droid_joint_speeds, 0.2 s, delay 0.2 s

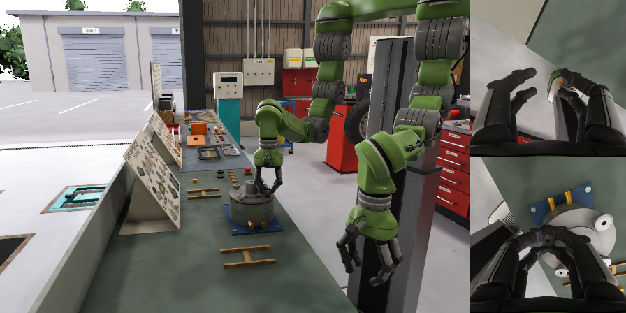R joints -19 2 25 88 117 152 174, 466 -68 122, 0 0 -100, 78 -62 0, 0, tips 19 -4 146, 18 3 145, -18 5 146, -18 -3 146. L joints 20 -3 62 36 141 118 -139, 514 354 100, -1 0 -100, 18 -98 0, 37, tips 19 27 146, 18 -26 147, -18 -26 147, -18 27 146. Torso joints 847. Base. Camera 1040 719 519, -48 -83 -28, -87 50 -1

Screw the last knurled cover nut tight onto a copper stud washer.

[-0.01, -0.19, 0.42, -0.25, 0.04, -0.04, -1.78, 0.94, -0.001, -0.029, 0.006, 0.000, 0.037, 0.008, 0.000, 0.038, 0.008, 0.000, -0.034, 0.007, 0.00, 0.00, 0.00, 0.00, 0.00, 0.00, 0.00, 0.70, 0.000, 0.000, 0.000, 0.000, 0.000, 0.000, 0.000, 0.000, 0.000, 0.000, 0.000, 0.000, 0.000, 0.000, 0.000, 0.00]
